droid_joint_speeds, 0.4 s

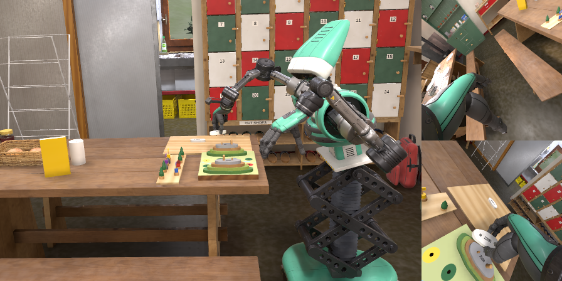R joints 136 45 -121 111 79 -99 129, 525 -249 143, 1 0 -100, 34 -94 0, 26, tips 15 25 124, 24 67 125, 7 67 125, -10 43 56, -22 42 51. L joints -26 71 85 105 88 -98 -4, 374 544 285, -1 0 -100, -100 0 1, 96, tips 15 12 123, 21 -106 124, 4 -106 125, -13 -107 122, -28 -104 102. Torso joints 153. Base. Camera 626 1753 693, -3 -96 -29, -100 4 -3

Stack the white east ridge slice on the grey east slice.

[-0.11, -0.17, 0.11, -0.07, 0.48, -0.36, 0.92, 0.88, 0.000, 0.000, 0.000, 0.000, 0.000, 0.000, 0.000, 0.000, 0.000, 0.000, 0.000, 0.000, 0.000, 0.000, 0.000, 0.00, 0.00, 0.00, 0.00, 0.00, 0.00, 0.00, 0.00, 0.000, 0.000, 0.000, 0.000, 0.000, 0.000, 0.000, 0.000, 0.000, 0.000, 0.000, 0.000, 0.000, 0.000, 0.000, 0.000, 0.000, 0.000, 0.000]
